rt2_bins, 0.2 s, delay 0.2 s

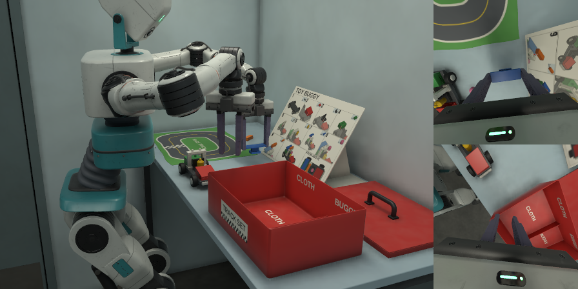R 339 -271 966, 0 0 -100, 88 -48 0, 36. L 518 94 855, 1 0 -100, 99 17 1, 83. Base. Camera 66 -1469 1375, 18 93 -30, 98 -19 -1

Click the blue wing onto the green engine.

0 128 128 128 128 128 128 183 94 124 132 128 127 130 110 128 128 128
